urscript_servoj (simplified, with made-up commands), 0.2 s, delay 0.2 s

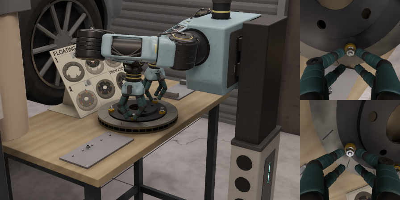R joints 88 39 -105 119 -105 79 -153, 399 -117 913, 9 -6 -99, 58 82 0, 20, tips 18 -18 131, 19 18 131, -19 18 131, -19 -18 131. L joints 97 35 -114 123 85 -76 102, 346 114 914, -2 11 -99, -97 -26 0, 18, tips 19 17 131, 19 -17 131, -19 -17 131, -19 18 131. Torso joints 734. Base. Camera -565 1375 1546, 52 -78 -35, -84 -55 0
right: servoj([1.5404, 0.6886, -1.8298, 2.0703, -1.8333, 1.3855, -2.6708])
right: rq_move(209)
right: set_thumb([0.018, -0.018, 0.131])
right: set_index([0.019, 0.018, 0.131])
right: set_middle([-0.019, 0.018, 0.131])
right: set_ring([-0.019, -0.018, 0.131])
left: servoj([1.6936, 0.6181, -1.9907, 2.1469, 1.4801, -1.3329, 1.7814])
left: rq_move(214)
left: set_thumb([0.019, 0.017, 0.131])
left: set_index([0.019, -0.017, 0.131])
left: set_middle([-0.019, -0.017, 0.131])
left: set_ring([-0.019, 0.018, 0.131])
set_torso([0.734])
set_base([0.000, 0.000, 0.0000])

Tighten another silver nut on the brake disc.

right: servoj([1.5381, 0.6897, -1.8250, 2.0681, -1.8264, 1.3866, -2.6517])
right: rq_move(234)
right: set_thumb([0.018, -0.012, 0.131])
right: set_index([0.019, 0.011, 0.131])
right: set_middle([-0.019, 0.013, 0.131])
right: set_ring([-0.019, -0.011, 0.131])
left: servoj([1.6959, 0.6224, -1.9914, 2.1537, 1.4729, -1.3296, 1.7345])
left: rq_move(255)
left: set_thumb([0.019, 0.012, 0.131])
left: set_index([0.019, -0.012, 0.131])
left: set_middle([-0.019, -0.012, 0.131])
left: set_ring([-0.019, 0.011, 0.131])
